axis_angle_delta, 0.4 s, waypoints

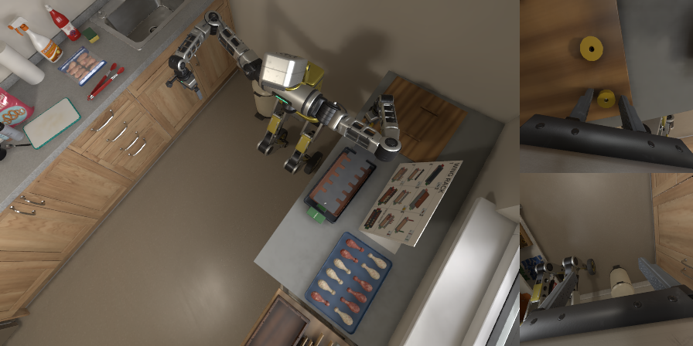R 308 -458 178, 0 0 -100, 0 -100 0, 110. L -171 391 26, 0 1 -100, 88 -47 0, 46. Base. Camera 679 444 1281, -20 -27 -94, -63 77 -9

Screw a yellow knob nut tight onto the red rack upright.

right position: 0.0 0.0 0.0
left position: 0.0 0.0 0.1; rotation: 0.43 0.90 -0.09 0.1; gripper: 1.9
